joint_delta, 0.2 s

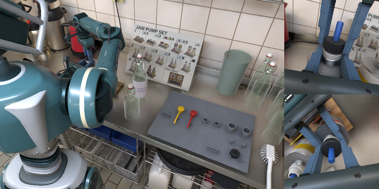R joints 96 3 -101 50 -78 85 -86, 583 -29 177, 0 0 -100, 76 65 0, 37. L joints 28 15 -53 94 -39 -28 -111, 582 -28 148, 90 -44 -1, -44 -90 0, 37. Torso joints 504. Base. Camera -400 -401 819, 73 6 -68, 7 -100 0

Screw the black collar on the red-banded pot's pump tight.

R504498491499508497784463 L500500500500499500500463 B500500500
